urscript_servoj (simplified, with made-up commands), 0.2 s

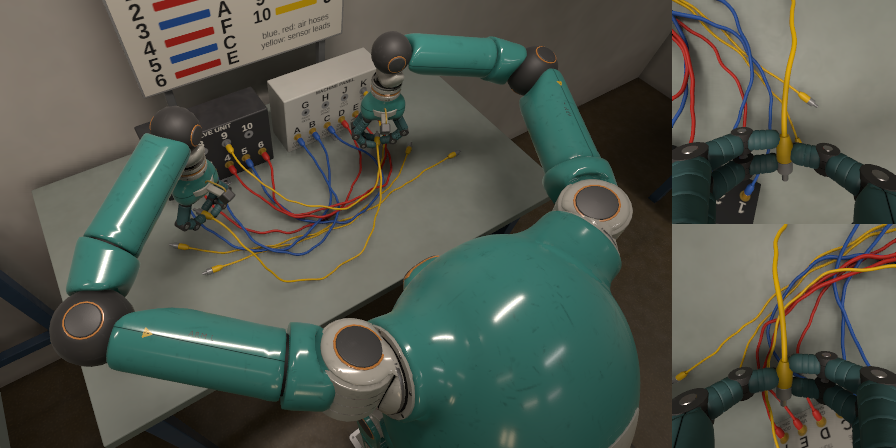R joints 110 56 -63 102 98 -101 11, 487 -112 142, 2 -1 -100, 49 87 0, 7, tips 0 -12 128, 12 11 130, -12 11 131. L joints 104 82 -63 104 101 -98 -16, 494 290 141, 2 1 -100, -44 90 0, 7, tips 0 13 129, 12 -11 130, -12 -11 131. Torso joints 413. Base. Camera -43 353 850, 46 -32 -83, -53 -85 3
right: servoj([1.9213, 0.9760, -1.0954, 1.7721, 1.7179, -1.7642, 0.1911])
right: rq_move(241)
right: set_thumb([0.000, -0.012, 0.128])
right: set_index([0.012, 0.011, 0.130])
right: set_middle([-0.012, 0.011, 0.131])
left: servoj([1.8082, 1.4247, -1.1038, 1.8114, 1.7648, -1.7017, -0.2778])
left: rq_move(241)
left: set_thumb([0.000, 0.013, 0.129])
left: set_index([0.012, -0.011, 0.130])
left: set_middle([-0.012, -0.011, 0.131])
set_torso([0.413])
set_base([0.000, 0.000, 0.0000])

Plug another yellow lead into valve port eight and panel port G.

right: servoj([1.9399, 0.8793, -1.1051, 1.6495, 1.6841, -1.7619, 0.0055])
right: rq_move(255)
right: set_thumb([0.000, -0.003, 0.123])
right: set_index([0.012, 0.003, 0.125])
right: set_middle([-0.012, 0.002, 0.125])
left: servoj([1.8287, 1.3119, -1.1049, 1.7442, 1.7332, -1.7152, -0.3838])
left: rq_move(255)
left: set_thumb([0.000, 0.003, 0.123])
left: set_index([0.012, -0.003, 0.126])
left: set_middle([-0.012, -0.002, 0.126])
